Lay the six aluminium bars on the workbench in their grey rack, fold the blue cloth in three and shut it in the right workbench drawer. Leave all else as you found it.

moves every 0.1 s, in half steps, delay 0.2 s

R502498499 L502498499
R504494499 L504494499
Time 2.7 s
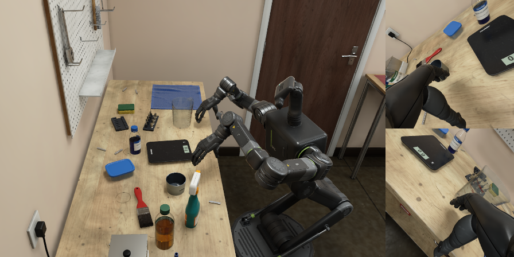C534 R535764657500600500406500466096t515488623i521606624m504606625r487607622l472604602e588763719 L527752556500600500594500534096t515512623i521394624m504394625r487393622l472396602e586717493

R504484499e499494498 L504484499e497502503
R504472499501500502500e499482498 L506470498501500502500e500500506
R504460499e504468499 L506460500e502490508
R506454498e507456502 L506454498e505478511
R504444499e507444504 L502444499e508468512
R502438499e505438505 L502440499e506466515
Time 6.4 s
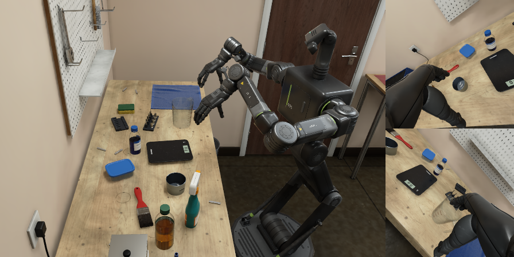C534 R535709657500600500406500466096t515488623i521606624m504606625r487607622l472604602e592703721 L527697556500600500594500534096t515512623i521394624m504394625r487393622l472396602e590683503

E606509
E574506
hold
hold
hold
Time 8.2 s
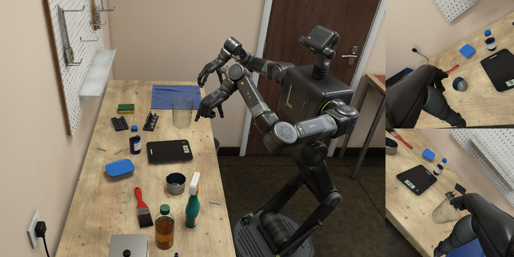C534 R535709656500600500406500466096t515488623i521606624m504606625r487607622l472604602e592703721 L527697556500600500594500534072t515512623i516395624m506456577r490460571l479463569e590683503

Lm500500499r500500499l500499497
R503498495498500499500 Ll501500498
R503496490495502497500
R504496484492504498500
R506494481488504496500
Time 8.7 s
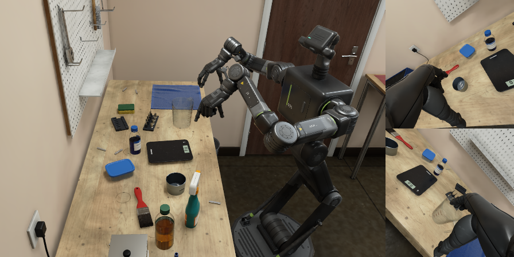C534 R535709656501600499406500466096t515488623i521606624m504606625r487607622l472604602e592703721 L527697556500600500594500534072t515512623i515394624m506456574r490460566l479461560e590683503

R507494474485506494500
R508492468482506490500
R509490462479508489500
R511490458475510487500
R513488455472514485500e494492499
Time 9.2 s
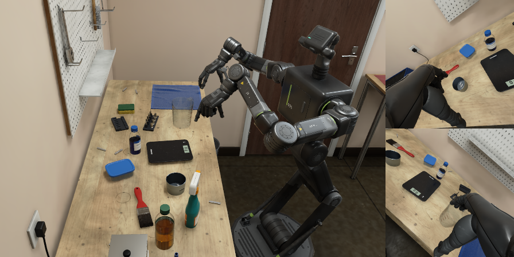C534 R536708650506599487405502470096t515488623i521606624m504606625r487607622l472604602e592701721 L527697556500600500594500534072t515512623i515394624m506456574r490460566l479461560e590683503

R516486450469516481500e492490498
R517484448467518477500
R517480448466520475500
R520478447463524468500
R520474447461526463500e496478503
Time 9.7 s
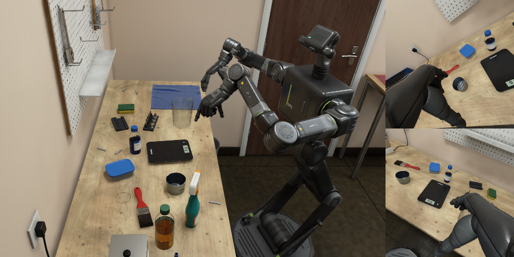C534 R540705637518590461402511482096t515488623i521606624m504606625r487607622l472604602e590696721 L527697556500600500594500534072t515512623i515394624m506456574r490460566l479461560e590683503

R519474449460530460500
R518470450459534455500
R517468452459536450500
R514464458457540445500e505470503
R508462464457544440500e507472504
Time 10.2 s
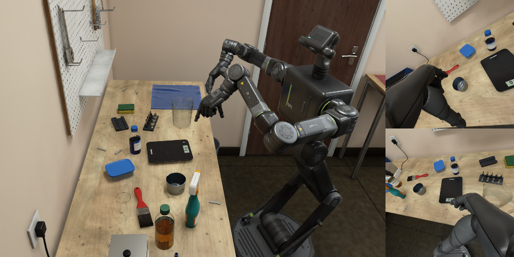C534 R544698623530562428409541498096t515488623i521606624m504606625r487607622l472604602e590689722 L527697556500600500594500534072t515512623i515394624m506456574r490460566l479461560e590683503

R501462469457546433500e511476506
R495460475456548431500e512468507
R489460483456552426500e515468506
R482458490456554422500e519468506
R476458498452558417500e524468506
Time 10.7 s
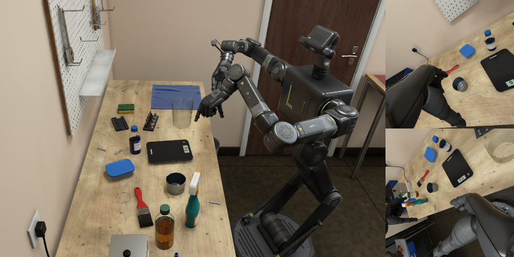C534 R544686614514511401452587503096t515488623i521606624m504606625r487607622l472604602e593680723 L527698556500600500594500534072t515512623i515394624m506456574r490460566l479461560e590683504

R469462506449560413500e531472510
R465458515444560410500e534474509
R459452525434560403500e538474509
R452446538423562399500e541478509
R447440551411564400500e546490511
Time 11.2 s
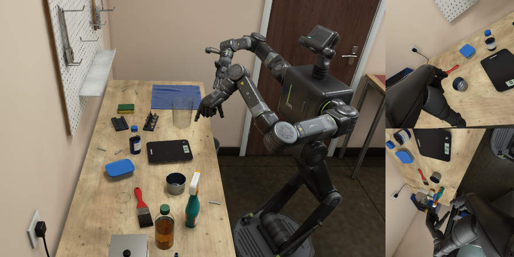C534 R533674618456476413519592465096t515488623i521606624m504606625r487607622l472604602e600673725 L527697556500600500594500534072t515512623i515394624m506456574r490460566l479461560e590683503

R446436562404560409500e546496511
R446440571403556423500
R447452576413554434500
R452466576420550443500
R459480576429548450500e519512506
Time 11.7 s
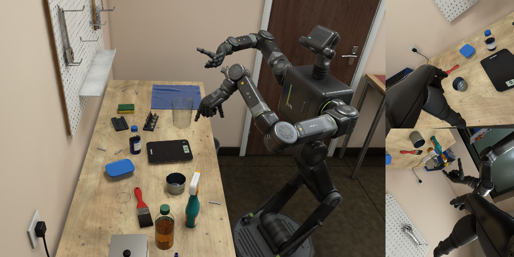C534 R517661636406483471528512405096t515488623i521606624m504606625r487607622l472604602e610671727 L528697556500600500594500534072t515512623i515394624m506456574r490460566l479461560e590683503

R464494571437544452500e510512503
R471510566446542453500e506506501
R478520557452538454500e500506500
R486528547461534454500e496506500
R492536536467530452500e491502500
